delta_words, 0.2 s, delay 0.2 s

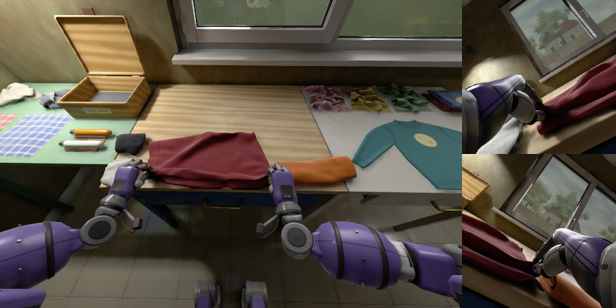R 139 475 273, -3 68 74, 4 -73 68, 1, tips 15 39 124, 21 55 126, 4 57 125, -13 55 123. L -298 475 289, 9 68 73, -1 73 -68, 1, tips 15 -38 124, 21 -55 126, 4 -55 126, -14 -56 123. Base. Head 0 53. Camera 1297, 0 79 61, 100 0 0

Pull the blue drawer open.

R up 5 near 4 tipnear 2 open 40t500479500i500520499m500518500r500519499 L right 1 up 4 near 4 tipnear 2 open 40t500520500i499480499m500481499r501481498 B500500500
